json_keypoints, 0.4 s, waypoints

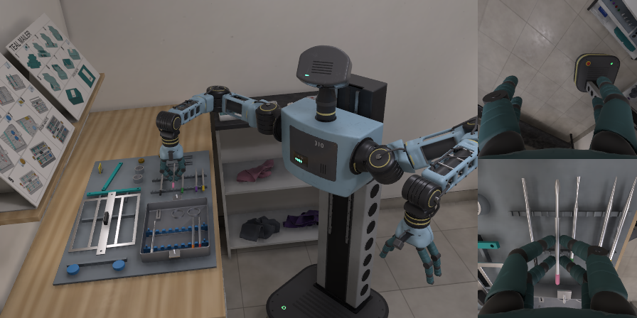R 384 -434 61, 5 -4 -100, -80 60 -6, 3, tips 19 -9 130, 19 10 131, -19 10 131, -19 -9 131. L 252 440 111, 0 0 -100, 0 -100 0, 112, tips 19 66 131, 19 -66 131, -19 -66 131, -19 66 131. Base. Camera 1131 837 980, -55 -66 -51, -74 67 -6
{"right": {"points": [377.9, -429.2, 181.0, 392.6, -440.4, 61.9, 374.4, -426.7, 60.6], "thumb": [18.6, -9.2, 130.3], "index": [18.6, 9.8, 130.8], "middle": [-18.6, 9.6, 130.8], "ring": [-18.6, -9.4, 130.7]}, "left": {"points": [251.6, 440.1, 231.2, 251.6, 374.2, 111.2, 251.4, 505.9, 111.2], "thumb": [18.6, 66.1, 131.0], "index": [18.6, -66.1, 131.0], "middle": [-18.6, -66.1, 131.0], "ring": [-18.6, 66.1, 131.0]}, "base": [0.0, 0.0, 0.000]}

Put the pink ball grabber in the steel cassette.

{"right": {"points": [490.1, -308.2, 200.5, 506.7, -320.4, 81.9, 490.7, -308.3, 80.1], "thumb": [18.6, -1.8, 126.9], "index": [18.6, -3.1, 125.0], "middle": [-18.6, -2.7, 125.1], "ring": [-18.6, 2.6, 124.9]}, "left": {"points": [252.2, 440.7, 230.9, 252.2, 374.6, 111.1, 252.0, 506.3, 110.8]}, "base": [0.0, -0.3, 0.000]}
